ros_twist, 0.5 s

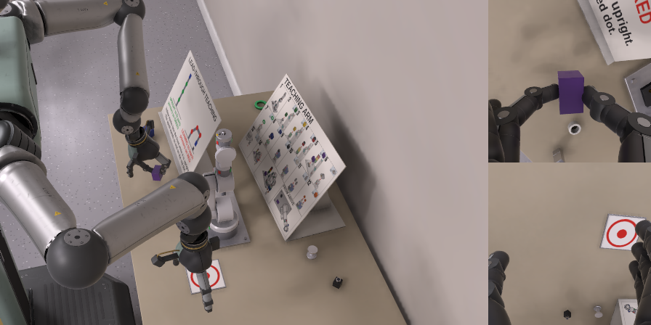R 418 -406 200, 0 1 -100, -15 99 1, 126, tips 0 -74 144, 23 72 147, 0 72 146, -23 72 147. L 411 102 66, 29 5 -96, 81 -54 22, 17, tips 0 19 143, 23 -87 141, 0 -16 145, -23 -81 143. Base. Camera 255 -1233 1432, 22 67 -71, 96 -28 3

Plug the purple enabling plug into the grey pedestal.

right_twist: {linear: {x: 0.000, y: -0.001, z: 0.000}, angular: {x: 0.00, y: 0.00, z: 0.00}}
right_gripper: {position: 0.126}
right_thumb: {thumb_x: 0.000, thumb_y: 0.000, thumb_z: 0.000}
right_index: {index_x: 0.000, index_y: 0.000, index_z: 0.000}
right_middle: {middle_x: 0.000, middle_y: 0.000, middle_z: 0.000}
right_ring: {ring_x: 0.000, ring_y: 0.000, ring_z: 0.000}
left_twist: {linear: {x: 0.097, y: -0.182, z: 0.024}, angular: {x: -0.01, y: 0.01, z: 0.68}}
left_gripper: {position: 0.003}
left_thumb: {thumb_x: 0.000, thumb_y: 0.000, thumb_z: 0.000}
left_index: {index_x: 0.000, index_y: 0.000, index_z: 0.000}
left_middle: {middle_x: 0.000, middle_y: 0.000, middle_z: 0.000}
left_ring: {ring_x: 0.000, ring_y: 0.000, ring_z: 0.000}
cmd_vel: {linear: {x: 0.000, y: 0.000}, angular: {z: 0.000}}
